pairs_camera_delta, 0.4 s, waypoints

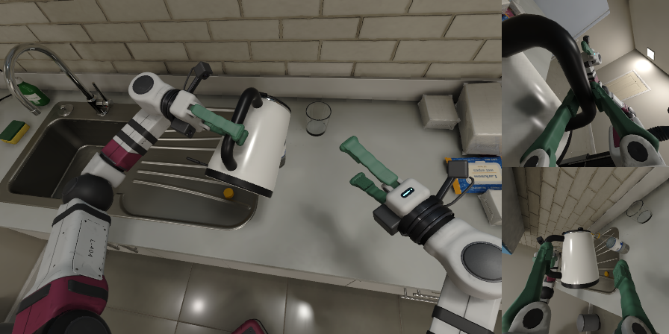R 182 -4 451, -45 -59 67, 43 52 74, 100. L -25 -60 469, 86 43 -29, -21 -22 -95, 13. Camera 741, -12 -50 -86

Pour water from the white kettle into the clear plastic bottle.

R: position x=-1 y=+1 z=-2 rotation rx=+0.1 ry=+0.0 rz=+0.0 grip=+1 | L: position x=-1 y=+0 z=-3 rotation rx=+0.5 ry=+0.1 rz=-0.1 grip=-13
